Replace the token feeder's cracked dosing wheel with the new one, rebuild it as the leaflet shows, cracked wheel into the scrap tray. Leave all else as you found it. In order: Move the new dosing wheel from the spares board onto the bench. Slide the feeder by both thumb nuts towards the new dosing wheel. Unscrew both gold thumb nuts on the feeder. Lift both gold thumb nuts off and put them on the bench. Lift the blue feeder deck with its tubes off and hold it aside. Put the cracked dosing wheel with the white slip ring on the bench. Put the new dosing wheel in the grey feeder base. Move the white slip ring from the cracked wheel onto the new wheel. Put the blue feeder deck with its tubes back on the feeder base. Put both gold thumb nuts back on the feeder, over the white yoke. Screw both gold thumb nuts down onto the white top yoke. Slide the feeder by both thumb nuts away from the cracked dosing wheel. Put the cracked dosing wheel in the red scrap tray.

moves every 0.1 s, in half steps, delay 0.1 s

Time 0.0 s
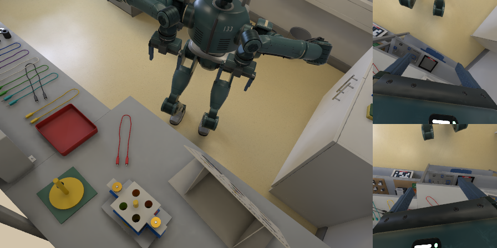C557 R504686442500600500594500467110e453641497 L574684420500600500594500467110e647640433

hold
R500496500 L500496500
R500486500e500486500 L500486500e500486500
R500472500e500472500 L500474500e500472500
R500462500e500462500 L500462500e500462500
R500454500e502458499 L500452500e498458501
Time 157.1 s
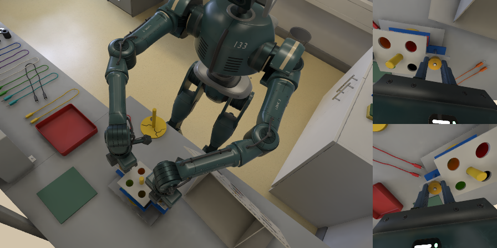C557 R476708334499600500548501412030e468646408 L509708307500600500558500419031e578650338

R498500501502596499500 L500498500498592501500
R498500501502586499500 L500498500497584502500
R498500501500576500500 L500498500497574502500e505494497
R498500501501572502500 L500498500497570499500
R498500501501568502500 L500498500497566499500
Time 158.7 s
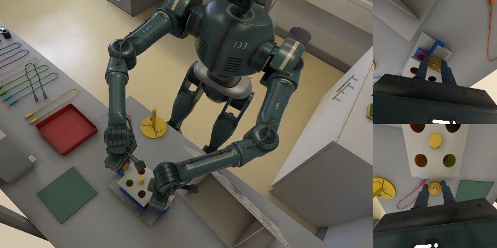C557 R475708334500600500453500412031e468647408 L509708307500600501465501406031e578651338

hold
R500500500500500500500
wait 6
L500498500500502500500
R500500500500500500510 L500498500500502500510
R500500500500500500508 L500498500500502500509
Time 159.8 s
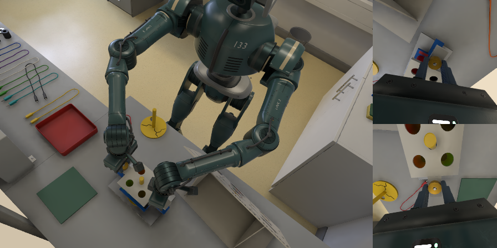C557 R475708334500600500452500413032e468647408 L509707307499600501463500407034e578651338

L501498502
hold
hold
R500498500497522502500 L500500500496520501500
R500496500490554507500 L500500500488550503500
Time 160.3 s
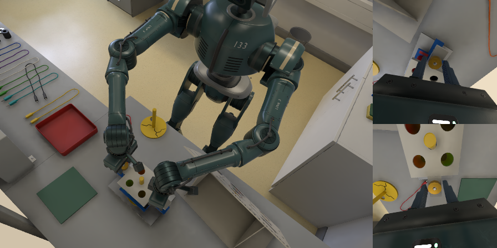C557 R475708334499600500446499416039e468647409 L509707308499600500457499410039e579650337

R500496500486570507500 L502500499483568504500
R500496500483574507500 L502500499481572503500
R498498501482574505500 L500500500479572502500
R498498501479574502500 L500500500480572499500e528492491
R498500501478574500500 L502500499479572497500
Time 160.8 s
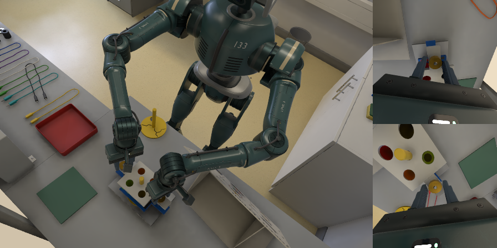C557 R475707334490599486406486470039e462646414 L509707307492599486410487458039e586650334

R500500500479574497500 L499498498476572497500
R500500500478574496500 L499498498477572494500
R500498500475572495500 L500500500474570491500
R497498499472572494500 L500500500473570489500
R498498501472570490485 L500500500472570487485e516488494
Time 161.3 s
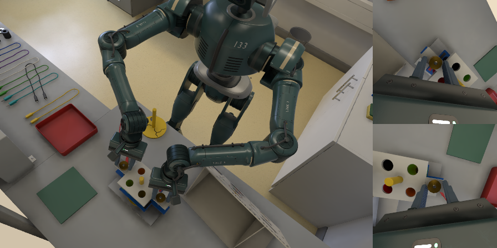C557 R475707334480594474409492540039e458647418 L509707307485595472404492526039e592649333

R498500501478552493500 L502500499479550490500
R500500500491524497500 L500500500491522497500
R496500501 L502498499499504498500
hold
hold
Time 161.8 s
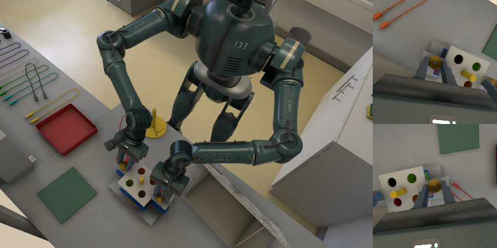C557 R476707334477593470420500560031e457648419 L509707307482593468412500548031e593648332

R496500501500502500490 L502498499500500500490
R496494501 L502492499
R496484501 L502482499
R494476492 L501474490
R493470478 L498470475
R491470461 L496468457
R488472450 L493472447
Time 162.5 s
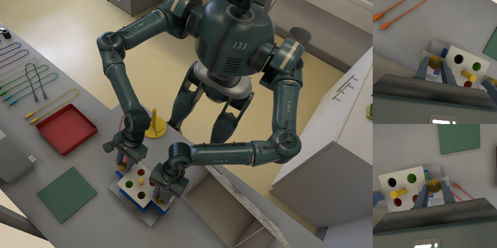C557 R475706332478593471420500560031e459648417 L509707305484594469413501549031e593647332

R489468447 L494466444
R488468446 L494468444
R490474452 L495472448
R490482463 L495482460
R493488478 L498488475
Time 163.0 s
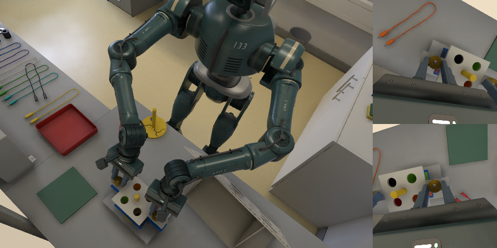C557 R473704317478593471420500560031e470647407 L507705291483594469413500549031e587647334

R496490493 L501490490
R496490501 L501488497
R495488503 L502488499
R497492502 L502492499
R497496502 L502496499
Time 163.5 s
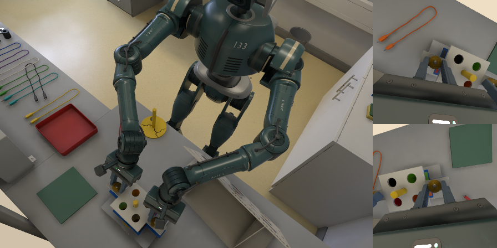C557 R473707314477593470420500560031e473649405 L506707288483593469413500549031e585649335

R497498502 L502498499
hold
R497498502500512500500 L502498499498512501500
R497500502500532500500 L502498499498530501500
R497498502500534500500 L502498499498532501500
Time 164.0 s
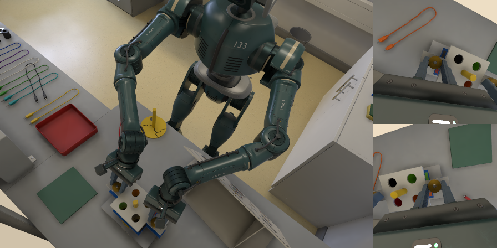C557 R473707314476593471424500565031e475649404 L506707288481593469415500553031e586649334

R497498502501518502510 L502498499498518501510e511494495
R494506502501504502508 L502504499500506500508
R496502501 L502502499
R501498497 L502500499
hold
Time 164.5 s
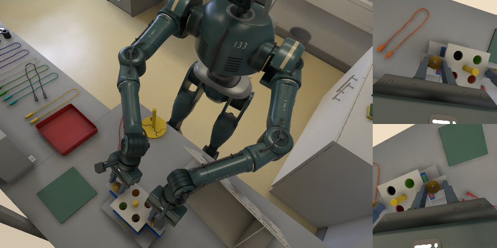C557 R472707315472592474432500573039e477649403 L506707288477593471422500563035e588649334

hold
hold
hold
hold
R500498500500500500513 L500498500500500500513
hold
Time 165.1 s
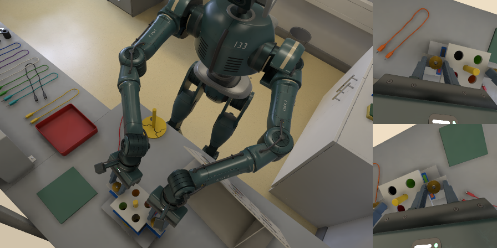C557 R472707314472592474432499573041e477649403 L506707288477593471422500563040e588649334

hold
L500500500
R500496500 L500496500
R501478502 L500478500
R498456504 L500452500
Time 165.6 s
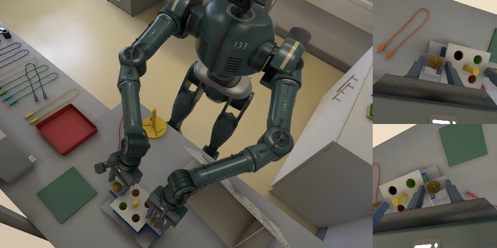C557 R472706314472592474432499573052e477648403 L506706288477593471422500563053e588648334

R486438519 L507424500
R473432539 L517406501
R462448566501500497500 L530400502
R466470585503496498500 L543404507
R494486595503492498500 L561420519e568456491
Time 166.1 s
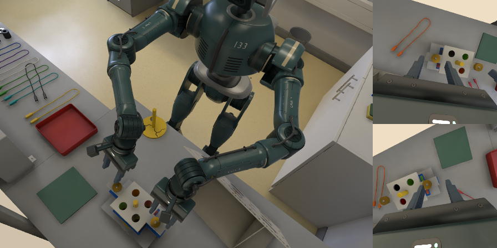C557 R467692323472593474432500573052e465641410 L510686288477593471422500563053e592639332

R528494599505490497500 L575436537e585468491
R545498600507488496500 L584452550e593480496
R550500597507488496500 L586460553
R553502597508488497500 L587466555
R554502596508486497500 L587464555
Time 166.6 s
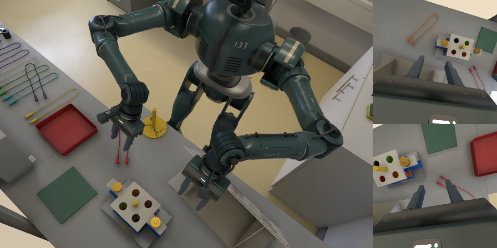C557 R474689352478594475424499565052e447640431 L532668299477593471422500563053e620631331

R554506596507486496500 L587464555
R551510595507486496500 L585464556
R551514595507486496500 L584464554
R551514595507488496500 L578468549e569490528
R550514594505488497500 L560476539
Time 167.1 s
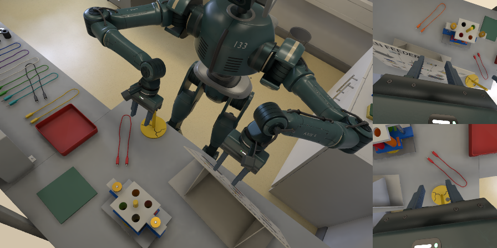C557 R487691375483596477417499556052e443642441 L553659312476593471422500563053e638630336

R546514584505488497500 L539484527
R536510565505490497500 L518494512
R524506544503494498500 L504498502
R512504521 L500500500
R504504507
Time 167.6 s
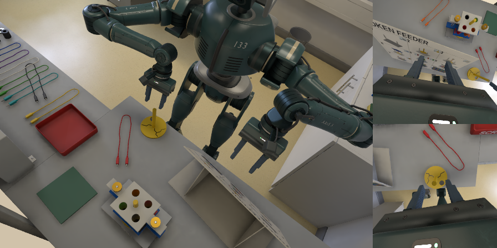C557 R498693395487597478412499548052e441644447 L563655318477593471422500562053e646629340

hold
hold
R501518497
R502538496e502514496
R501550494
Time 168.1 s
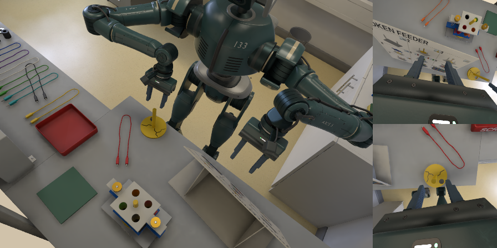C557 R498696395488597479412499548052e441645446 L563655318477593471422500562053e646630340

R499552491
R499550491
R496546491
R494542492
R496534493
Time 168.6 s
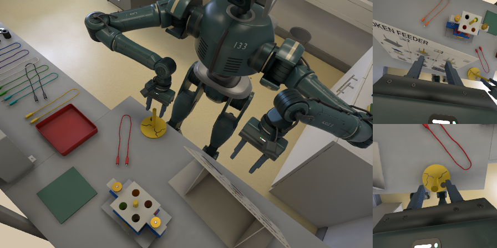C557 R498710393488597479412499548052e442653446 L563655318477593471422500562053e646630340

R498520497
hold
hold
R500498500500500500460
R499500498500500500460
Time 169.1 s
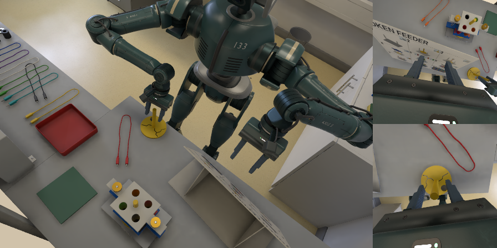C557 R498713393488597479412499548051e442654446 L563655318477593471422500562053e646630340

R499500498500500500460
R500500500500500500463
hold
hold
hold
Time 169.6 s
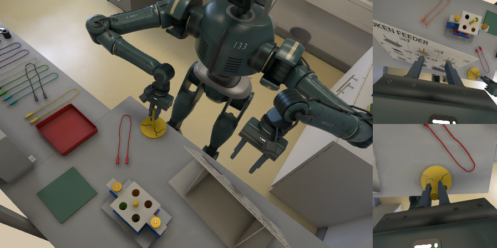C557 R498713393488597478412500548016e442654447 L563655318477593471422500562053e646630340

hold
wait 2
R500482500
R498460501
R487438499
R469426497499504498500e489452524
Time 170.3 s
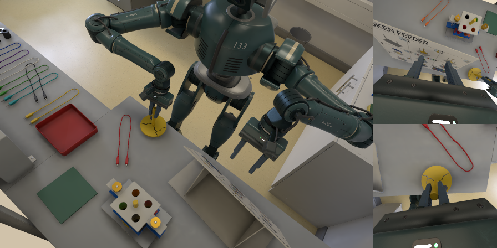C557 R497708393488597479412499548015e441650447 L563655318477593471422500562053e646630340

R442438493499508498500 L500500500
R418460489500508500500
R406482488500510500500
R402494486500512500500
R400500487500512500500
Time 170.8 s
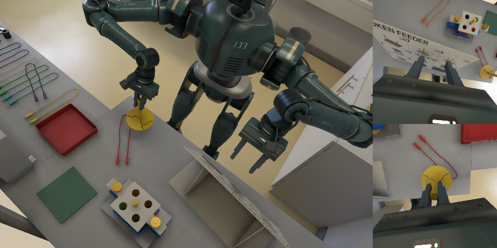C557 R477696390487597479416500554015e438644462 L563655318477593471422500562053e646630340

R400500487500510500500
R401500489500510500500
R401500489498512501500
R400500487498512501500
R400500487500510500500e499492510
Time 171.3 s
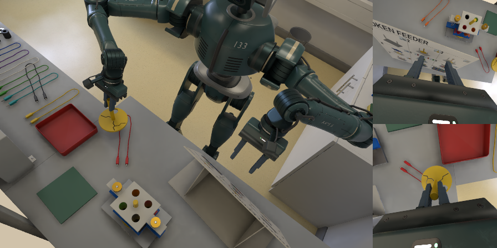C557 R450696386485597481422500563015e437644469 L563655318477593471422500562053e646630340

R402500486500510500500
R402500486498512501500
R403500488498512501500
R403500488498512501500
R407502487500510500500
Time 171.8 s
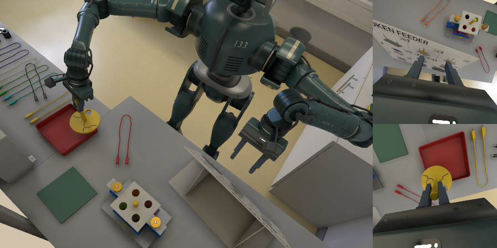C557 R422697383483597483429500571015e437643467 L563655318477593471422500562053e646629340

R417506488501508502500
R446518491499506503500
R475528495
R492520498500502500500
hold
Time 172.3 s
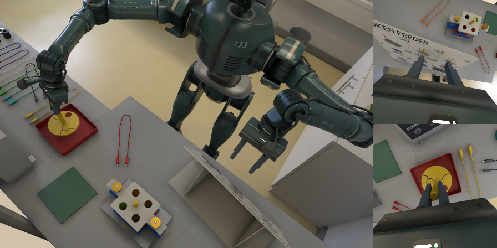C557 R407701381482597484433500575015e438645462 L563655318477593471422500562053e646629340

hold
hold
hold
hold
R506510501e499514503 Le497510499
R507522503
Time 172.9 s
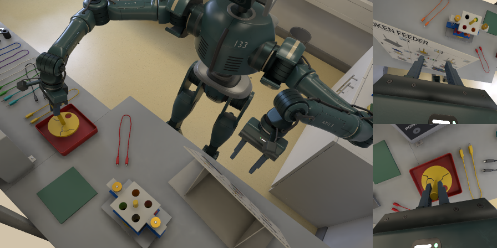C557 R407702381482597484434500575015e438646462 L563655318477593471422500562053e646630340

R505530504
R501532502
R501534502
R501526497
R500514500
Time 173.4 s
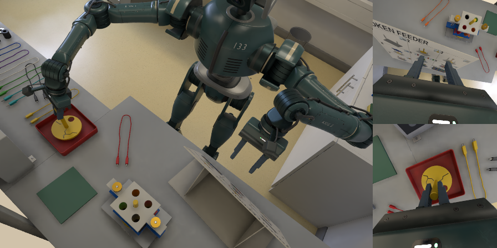C557 R408710381482597484434500575015e438650462 L563655318477593471422500562053e646630340

R500504500
hold
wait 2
R500502500
R500508500
R500510500
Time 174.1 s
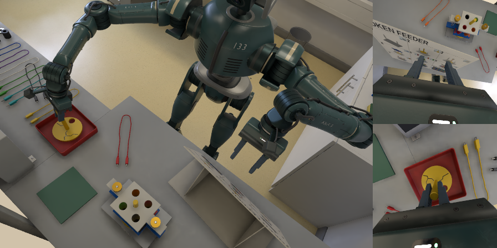C557 R408712381482597484434500575015e438651462 L563655318477593471422500562053e646630340

R500510500
R500512500
R500500500
hold
hold
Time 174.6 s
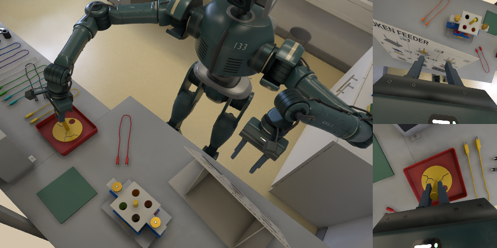C557 R408713381481597484434500575015e438651462 L563655318477593471422500562053e646630340

hold
hold
hold
R500500500500500500540
R500500500500500500540
R500500500500500500540
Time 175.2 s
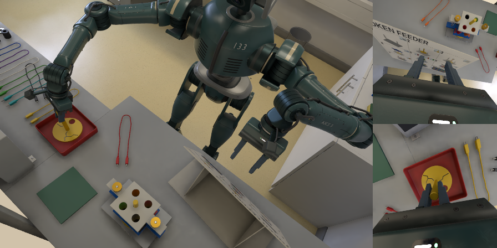C557 R408713381482597484434500575025e438651462 L563655318477593471422500562053e646630340

R500500500500500500540
R500500500500500500536
hold
hold
hold
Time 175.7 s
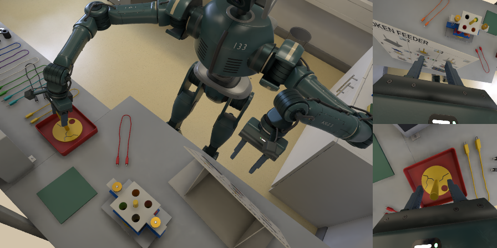C557 R408713381481597484434500575065e438651462 L563655318477593471422500562053e646630340

R501498502
R502486503
R506466506
R512444511
R518426517
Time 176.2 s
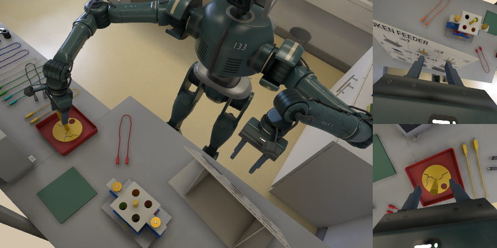C557 R409706382481597484434500575070e437648464 L563655318477593471422500562053e646630340

R526420528
R535422539
R541434547
R540444550
R532458541
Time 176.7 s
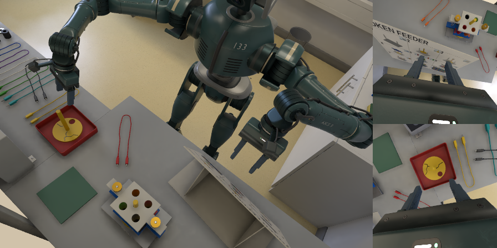C557 R417688392481597483434500575070e437643474 L563655318477593471422500562053e646630340

R523472528
R512486514
R505496504
hold
hold
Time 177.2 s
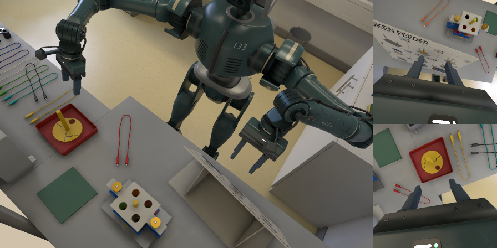C557 R422682397481597484434500575070e438641480 L563655318477593471422500562053e646630340

hold
hold
hold
hold
hold
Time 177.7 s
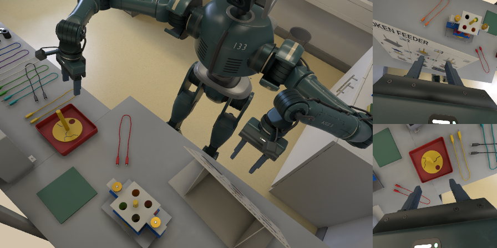C557 R422682397481597484434500575070e437641480 L563655318477593471422500562053e646630340

hold
hold
hold
hold
hold
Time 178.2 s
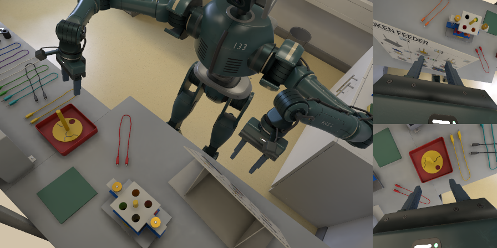C557 R422682397481597484434500575070e437641480 L563655318477593471422500562053e646630340

done
